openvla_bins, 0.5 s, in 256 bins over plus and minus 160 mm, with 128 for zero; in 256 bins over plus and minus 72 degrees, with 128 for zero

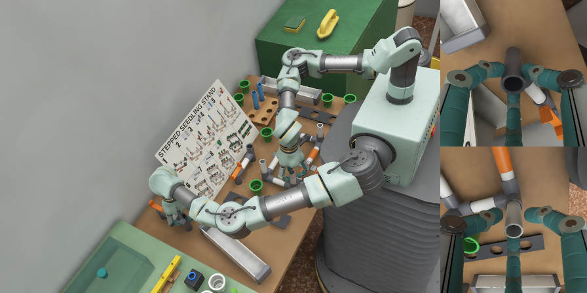R 256 97 1481, 20 63 75, 22 72 -66, 31, tips 0 -23 146, 20 12 146, -21 12 146. L -131 257 1489, 20 63 75, -60 68 -42, 24, tips 0 19 146, 17 -10 146, -18 -10 146. Base. Camera 1329, -20 -63 -75

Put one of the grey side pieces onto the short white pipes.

123 84 111 128 128 128 57 128 128 128 128 128 128 128 128 128 121 93 84 129 130 130 14 128 122 124 122 131 123 133 132 123 128 128 128
